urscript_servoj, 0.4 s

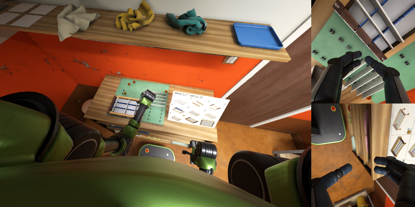R joints 1 -49 140 0 -109 -1, 186 -223 971, 38 0 -93, 93 -1 38, 45, tips 0 -32 130, 12 31 130, -12 30 130. L joints -14 1 94 -33 -75 -121, 505 169 908, -3 -1 -100, 74 67 -3, 7, tips 0 13 145, 12 -12 147, -12 -12 146. Torso joints 768. Base. Camera 94 11 1754, 45 8 -89, 18 -98 0
servoj([0.0183, -0.8492, 2.4459, -0.0050, -1.9056, -0.0121]) # right
rq_move(164) # right
set_thumb([0.000, -0.032, 0.130]) # right
set_index([0.012, 0.031, 0.130]) # right
set_middle([-0.012, 0.030, 0.130]) # right
servoj([-0.2499, 0.0243, 1.6490, -0.5695, -1.3158, -2.1110]) # left
rq_move(241) # left
set_thumb([0.000, 0.013, 0.145]) # left
set_index([0.012, -0.012, 0.147]) # left
set_middle([-0.012, -0.012, 0.146]) # left
set_torso([0.768])
set_base([0.000, 0.000, 0.0000])

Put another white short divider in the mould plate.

set_thumb([0.000, -0.032, 0.129]) # right
set_index([0.012, 0.030, 0.130]) # right
servoj([-0.3517, 0.0732, 1.5547, -0.2884, -0.9863, -2.6857]) # left
rq_move(240) # left
set_thumb([0.000, 0.013, 0.146]) # left
set_base([0.000, 0.000, -0.0001])
